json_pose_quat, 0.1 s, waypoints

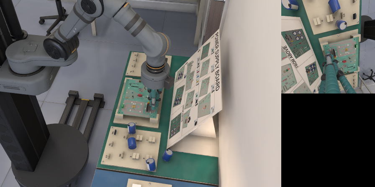R 588 -77 869, 0 1 -100, -87 -49 -1, 7. Base. Camera 655 -861 1775, -10 67 -73, 99 15 0
{"arm": {"position": [0.588, -0.077, 0.869], "rotation": [0.006, -0.862, 0.506, 0.001], "gripper": 0.007}, "base": [0.000, 0.000, 0.000]}

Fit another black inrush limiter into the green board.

{"arm": {"position": [0.589, -0.077, 0.866], "rotation": [0.010, -0.865, 0.502, 0.003], "gripper": 0.006}}
